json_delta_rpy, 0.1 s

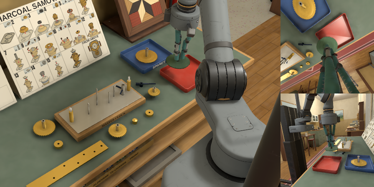R 541 -356 120, 0 1 -100, 13 -99 -1, 11. Base. Camera -181 618 1017, 50 -54 -67, -70 -71 5

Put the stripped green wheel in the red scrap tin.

{"arm": {"position": {"x": -2.1, "y": -13.4, "z": -6.4}, "grip": 0.07}}
